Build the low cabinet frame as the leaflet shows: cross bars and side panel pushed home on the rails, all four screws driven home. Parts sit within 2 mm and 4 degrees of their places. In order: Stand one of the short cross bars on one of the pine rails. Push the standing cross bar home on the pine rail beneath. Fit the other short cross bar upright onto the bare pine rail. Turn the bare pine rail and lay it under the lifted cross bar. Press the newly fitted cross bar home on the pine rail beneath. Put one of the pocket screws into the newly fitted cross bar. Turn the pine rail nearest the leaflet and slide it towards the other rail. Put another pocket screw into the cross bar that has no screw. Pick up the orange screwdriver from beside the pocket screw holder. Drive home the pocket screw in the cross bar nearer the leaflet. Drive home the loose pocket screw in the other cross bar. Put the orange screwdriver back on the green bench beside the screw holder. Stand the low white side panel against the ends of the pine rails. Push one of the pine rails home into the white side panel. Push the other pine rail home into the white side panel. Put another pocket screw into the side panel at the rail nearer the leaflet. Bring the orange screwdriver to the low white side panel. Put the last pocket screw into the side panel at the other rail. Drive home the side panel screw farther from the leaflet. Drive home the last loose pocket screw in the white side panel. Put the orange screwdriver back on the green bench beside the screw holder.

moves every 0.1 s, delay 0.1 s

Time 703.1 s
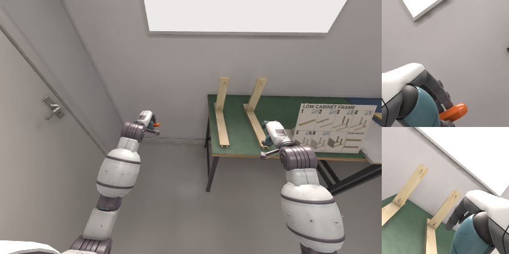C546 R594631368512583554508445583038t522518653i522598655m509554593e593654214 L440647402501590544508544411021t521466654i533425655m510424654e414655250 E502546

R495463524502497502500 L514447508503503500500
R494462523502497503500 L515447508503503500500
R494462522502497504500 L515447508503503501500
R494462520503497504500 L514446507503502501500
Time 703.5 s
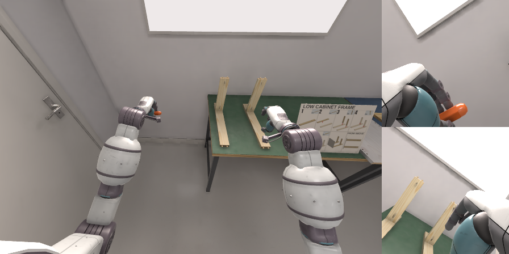C546 R591617378507582557507443582038t522518653i522598655m509554593e598652229 L446625405502588548504548412021t521466654i533425655m510424654e415651262 E502546

R494461520503497503500 L513446507503502501500
R493461519502497503500 L514446508503503500500
R492462519502497504500 L514448508502503500500
R493468516501497504500 L512456507502503500500
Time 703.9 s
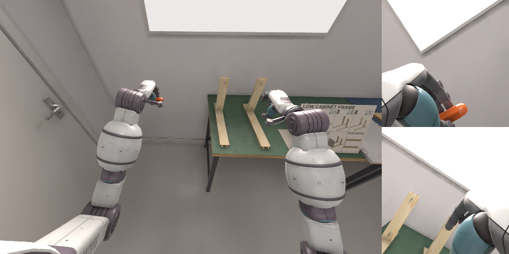C546 R588601386501580559507441580038t522518653i522598655m509554593e601648245 L451604408502586551501551414021t521466654i533425655m510424654e416646276 E502546

R495476512 L509467505
R498486506500499501500 L504482502501502500500
R499494501 L502492500
hold
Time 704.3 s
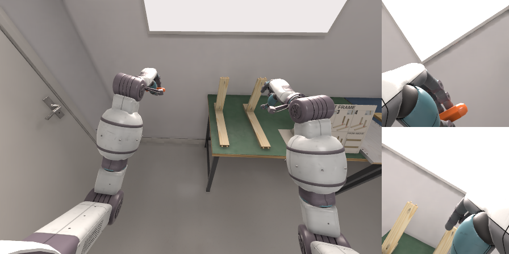C546 R586593390498580560507441580038t522518653i522598655m509554593e603644255 L454593410504585552498552415021t521466654i533425655m510424654e417641286 E502546

L500499500
hold
hold
hold
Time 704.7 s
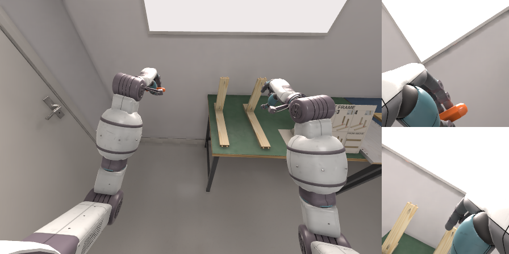C546 R587593390497580560507440580038t522518653i522598655m509554593e603644255 L455592410504585552498553415021t521466654i533425655m510424654e417641286 E502546

B500499500
B500497500
B500495500
B501493500
B501491500
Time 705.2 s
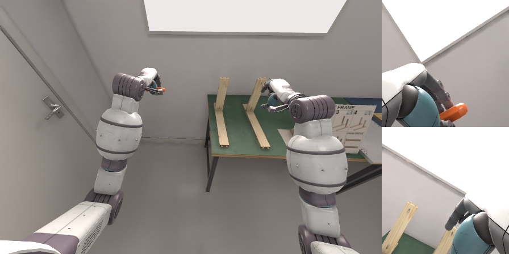C546 R587593390498580560507440580038t522518653i522598655m509554593e604644255 L455592410504585552498553415021t521466654i533425655m510424654e418641286 E502546

B501489500
B501486501
B501484501
B502482501
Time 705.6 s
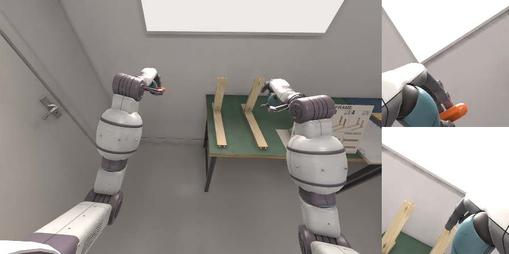C546 R587593390498580560507440580038t522518653i522598655m509554593e603644255 L455593410504585552498553415021t521466654i533425655m510424654e418641286 E502546

B502481500
B502479500
B502477500
B502475501
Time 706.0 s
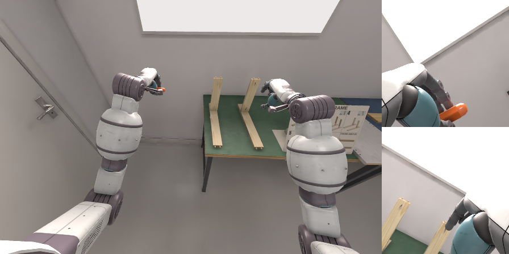C546 R587593390498580560507440580038t522518653i522598655m509554593e603644255 L455592410504585552498553415021t521466654i533425655m510424654e417641286 E502546

B502473501
B502472501
B503470501
B503469501
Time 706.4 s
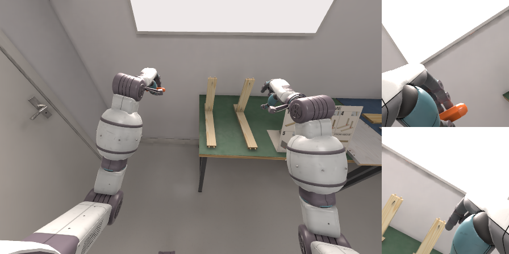C546 R587593390498580560507440580038t522518653i522598655m509554593e603644255 L455592410504585552498553415021t521466654i533425655m510424654e417641286 E502546

B503467501
B503466501
B503464501
B503463501
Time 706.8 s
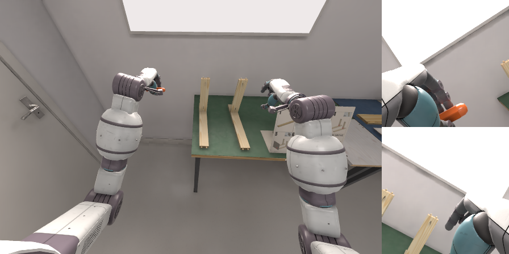C546 R587593390498580560507440580038t522518653i522598655m509554593e603644255 L455593410504585552498553415021t521466654i533425655m510424654e418641286 E502546

B503462501
B503461501
B503460501
B504459501
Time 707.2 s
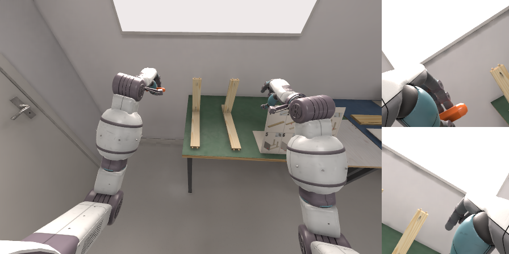C546 R587593390498580560507440580038t522518653i522598655m509554593e603644255 L455592410504585552498553415021t521466654i533425655m510424654e417641286 E502546

B504458501
B504457501
B504457501
B504457501
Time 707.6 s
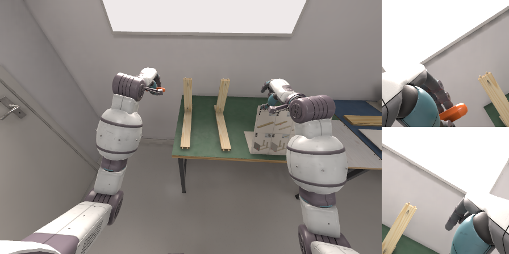C546 R587593390498580560507440580038t522518653i522598655m509554593e603644255 L455592410504585552498553415021t521466654i533425655m510424654e417641286 E502546

B503456501
B503456501
B504456501
B504456501
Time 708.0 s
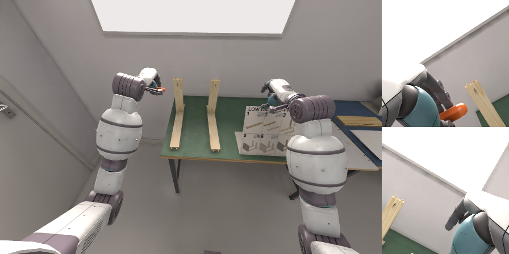C546 R587593390498580560507440580038t522518653i522598655m509554593e603644255 L455593410504585552498553415021t521466654i533425655m510424654e418641286 E502546

B504456501
B504456501
B504456501
B504456501
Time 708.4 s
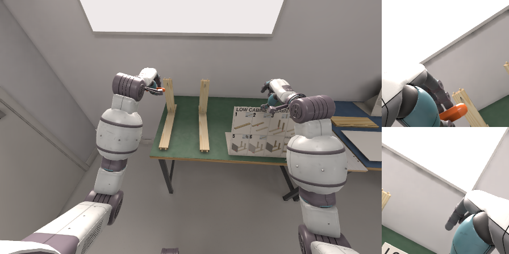C546 R587593390497580560507440580038t522518653i522598655m509554593e603644255 L454593410504585552498553415021t521466654i533425655m510424654e417641286 E502546

B503457501
B503458501
B504459501
Lt503476493i499511496m498512495 B504459501
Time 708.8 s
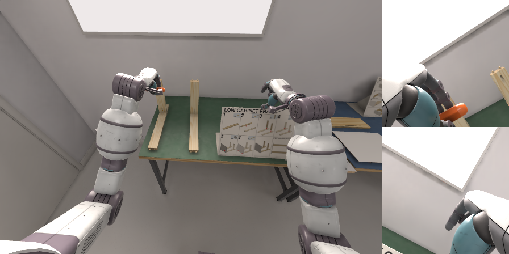C546 R586593390497580560507440580038t522518653i522598655m509554593e603644255 L454592410504585552498553415021t521466654i533425655m510424654e417641286 E502546

B504460501
B503461501
B503462501
B503463501
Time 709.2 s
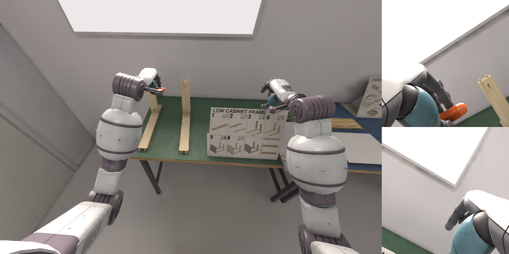C546 R586593390497580560507440580038t522518653i522598655m509554593e603644255 L454593410504585552498553415021t522466654i534425655m508424654e417641286 E502546

B503464501
B503466501
B503467501
B503469501
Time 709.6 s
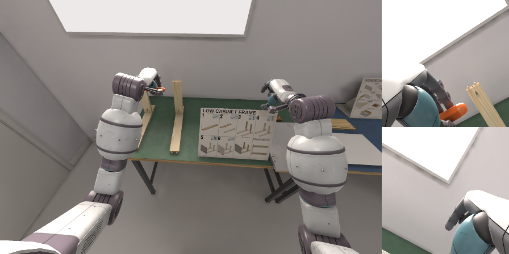C546 R587593390497580560507440580038t522518653i522598655m509554593e603644255 L454592410504585552498553415021t522466654i534425655m508424654e417641286 E502546

B503470501
B502472501
B502473501
B502475500
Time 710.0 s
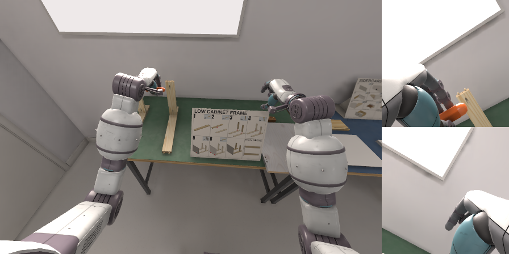C546 R587593390497580560507440580038t522518653i522598655m509554593e603644255 L454592410504585552498553415021t522466654i534425655m508424654e417641286 E502546

B502477500
B502479500
B502481501
B502483501
